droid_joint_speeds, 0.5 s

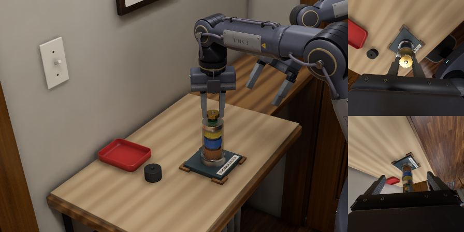R joints -25 7 4 106 -4 46 -26, 421 -23 1053, 32 45 -83, -81 58 0, 110. L joints -33 33 -18 69 -9 86 135, 513 107 1039, 0 0 -100, -89 -46 0, 32. Torso joints 436. Camera 92 1058 1627, 43 -76 -50, -88 -47 -5

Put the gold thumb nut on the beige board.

[0.00, 0.01, 0.00, 0.00, 0.00, 0.00, 0.00, 0.00, -0.01, 0.00, 0.00, -0.21, 0.00, 0.22, -0.03, 0.75, 0.000]
